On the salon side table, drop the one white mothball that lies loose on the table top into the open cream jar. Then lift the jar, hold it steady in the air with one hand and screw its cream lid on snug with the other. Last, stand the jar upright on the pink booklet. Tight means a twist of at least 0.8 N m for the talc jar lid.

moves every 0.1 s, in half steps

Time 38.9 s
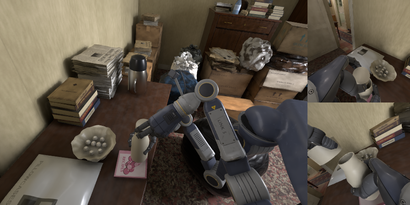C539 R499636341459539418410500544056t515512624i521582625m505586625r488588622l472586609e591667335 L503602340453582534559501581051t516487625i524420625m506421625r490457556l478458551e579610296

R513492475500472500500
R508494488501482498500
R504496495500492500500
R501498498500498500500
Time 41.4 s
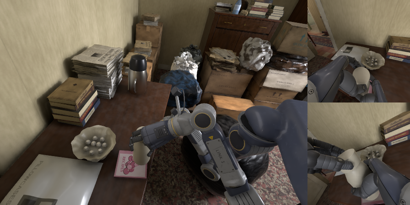C539 R502635338472542414405499531056t515513624i520581625m505585625r488588622l472586609e589666342 L503612341474583550589500545051t515487624i524421625m507421625r490457556l478458551e583625290

L497500497500538500500e500506496
L497500497500538500500
L497502497500538500500
L497502497500538500500
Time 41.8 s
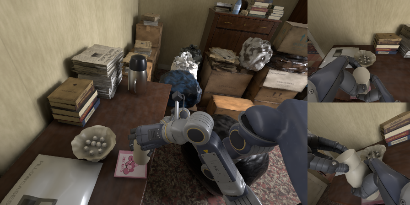C539 R502635338472542414405499531056t515513624i520581625m505585625r488588622l472586609e590666342 L503612340490583555598500518051t515487624i524421625m507421625r490457556l478458551e582626289

L497500497500536500500
L499500497501536498500
L498500499501538498500
L498502499500538500500
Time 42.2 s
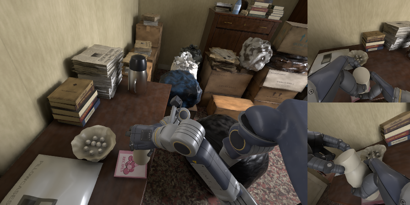C539 R502635338472542414405499531056t515513624i520581625m505585625r488588622l472586609e590666342 L502612341506583556599500490051t515487624i524421625m507421625r490457556l478458551e578625290

L498502499500538500500t505455485i497524495
Rt504544487m500486498r501494499 L498500499500538500500
L498500499501538498500e468480508
L498502499501538498500
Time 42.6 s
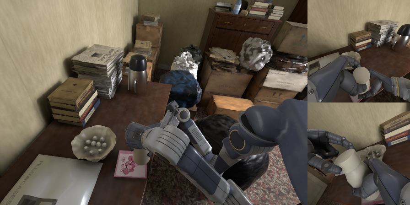C539 R502635338472542414405499531056t515513624i520581625m505585625r488588621l472586609e590666342 L502612341522583552593500462051t516487624i524420625m507421625r490457556l478458551e571622291

L500502500500538500500
L500500500500536500500
Rr500493500 L500500500501536498500
L499502502499538497500
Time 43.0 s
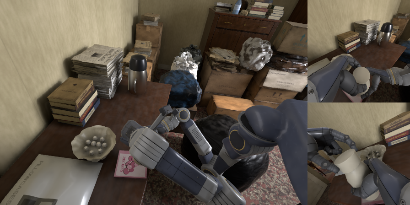C539 R502635338472542414405499531055t515512624i520581625m505585625r488588621l472586609e590666342 L502612341535582545578500438051t516487624i524420625m507421625r490457556l478458551e563619292

L499502502498538499500
L500502500500538500500
L500500500500538500500e462474496
L502500501498536499500
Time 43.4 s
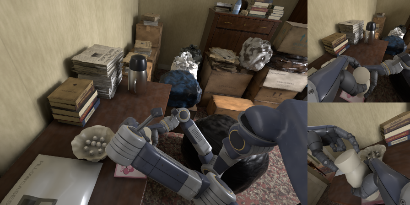C539 R502635338472542414405499531055t515512624i520581625m504585625r487587621l472586609e590666342 L501613341546583532557500418051t516487624i524420625m507421625r490457556l478458551e554613291

L502502501498536499500
L502502501501538498500
L502500501501538498500
L502502501500536500500
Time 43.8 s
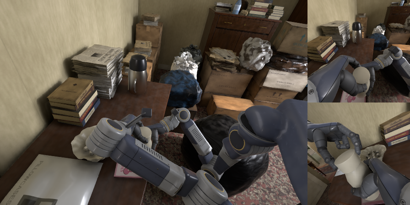C539 R502635338472542414405499531055t515512624i520581625m505585625r487587621l472586609e590666341 L501613341554582518532500405051t516487624i524420625m507421625r490457556l478458551e545607289

L503502503498536499500t503456486
L504500502498538499500
L504500502500536500500
L504502500500530500500
